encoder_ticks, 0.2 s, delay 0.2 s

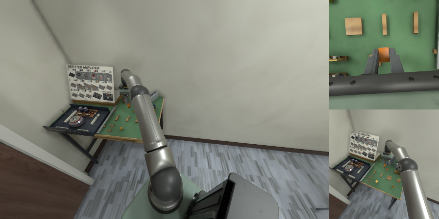R joints 33 64 12 41 2 97 32, 614 -273 103, -22 34 -91, 85 53 -1, 20. Torso joints 475. Camera -18 84 688, 43 -57 -70, -80 -60 0
2427,2774,2183,2514,2065,3150,2409,20,475

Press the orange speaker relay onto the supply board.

2396,2780,2180,2501,2139,3097,2617,0,475
